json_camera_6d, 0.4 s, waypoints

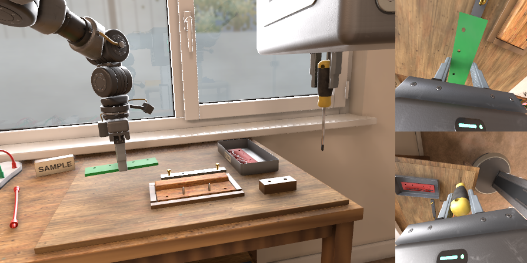R 276 -107 621, 5 97 23, 52 17 -84, 33. L -195 81 735, 5 97 24, 33 21 -92, 46. Camera 1048, -5 -97 -23
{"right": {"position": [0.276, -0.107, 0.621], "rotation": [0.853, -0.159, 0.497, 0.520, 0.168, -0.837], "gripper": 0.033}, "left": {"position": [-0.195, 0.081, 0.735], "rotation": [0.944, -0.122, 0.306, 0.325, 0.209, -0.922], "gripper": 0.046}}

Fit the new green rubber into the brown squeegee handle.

{"right": {"position": [0.277, -0.108, 0.622], "rotation": [0.853, -0.159, 0.497, 0.520, 0.168, -0.838], "gripper": 0.001}, "left": {"position": [-0.038, 0.078, 0.710], "rotation": [0.975, -0.094, 0.203, 0.218, 0.213, -0.952], "gripper": 0.043}}
